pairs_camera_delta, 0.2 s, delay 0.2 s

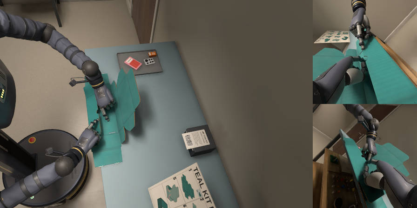R -283 150 1035, 24 9 97, 33 -94 0, 0, tips 33 78 95, 31 120 116, 5 40 64, -10 38 58, -22 38 54. L -242 20 1110, 17 44 88, -31 -83 47, 0, tips 33 -78 95, 28 -110 121, 6 -40 64, -10 -38 59, -22 -38 55. Camera 1873, 14 -49 -86

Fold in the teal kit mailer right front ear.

R: position x=+4 y=+5 z=+8 rotation rx=-1.9 ry=-0.7 rz=+1.0 thumb thumb_x=+1 thumb_y=-1 thumb_z=+1 index index_x=-6 index_y=-16 index_z=+7 middle middle_x=+0 middle_y=+0 middle_z=+0 ring ring_x=+0 ring_y=+0 ring_z=+1 little little_x=+0 little_y=+0 little_z=+1 | L: position x=-4 y=+3 z=+9 rotation rx=+1.9 ry=-0.6 rz=+1.3 thumb thumb_x=+0 thumb_y=+0 thumb_z=+0 index index_x=+7 index_y=+7 index_z=+2 middle middle_x=+0 middle_y=+0 middle_z=+0 ring ring_x=+0 ring_y=+0 ring_z=+0 little little_x=+0 little_y=+0 little_z=+0
